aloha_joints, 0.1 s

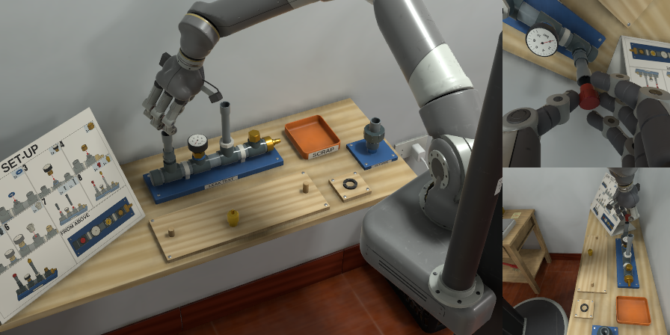R joints 20 57 49 84 -56 46 -80, 754 181 209, 26 24 -93, -30 94 16, 23, tips 0 -21 175, 30 14 176, 0 26 179, -30 13 176. Torso joints 874. Base. Camera -484 941 1395, 56 -46 -68, -64 -77 -1
[0.355, 0.992, 0.855, 1.470, -0.986, 0.806, -1.397, 0.15, 0.000, -0.021, 0.175, 0.030, 0.014, 0.176, 0.000, 0.026, 0.179, -0.030, 0.013, 0.176, 0.874, 0.000, 0.000, 0.000]

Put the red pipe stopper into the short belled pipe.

[0.356, 0.989, 0.854, 1.477, -0.988, 0.796, -1.389, 0.06, 0.000, -0.011, 0.172, 0.030, 0.013, 0.176, 0.000, 0.011, 0.175, -0.030, 0.013, 0.176, 0.874, 0.000, 0.000, 0.000]
